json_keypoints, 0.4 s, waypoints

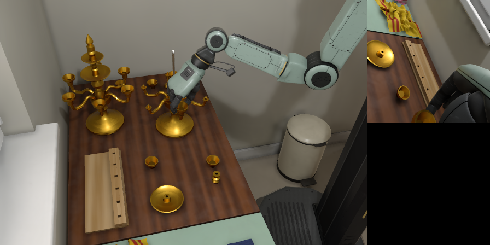R 610 -6 209, 16 -19 -97, 70 72 -3, 28, tips 20 23 149, 20 85 150, 8 54 76, -13 51 67. Base. Camera 553 948 1009, 4 -74 -68, -100 -5 0
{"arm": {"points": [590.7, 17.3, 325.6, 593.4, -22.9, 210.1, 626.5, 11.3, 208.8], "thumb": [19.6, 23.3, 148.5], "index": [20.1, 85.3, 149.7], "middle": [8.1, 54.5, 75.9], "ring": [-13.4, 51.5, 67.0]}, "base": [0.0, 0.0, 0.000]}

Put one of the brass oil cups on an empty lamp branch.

{"arm": {"points": [590.3, 16.8, 319.3, 598.3, -18.0, 203.5, 620.9, 5.3, 202.7], "thumb": [20.4, 30.9, 147.6], "index": [21.0, 77.7, 148.6], "middle": [8.1, 54.6, 75.9], "ring": [-13.3, 50.7, 67.5]}}
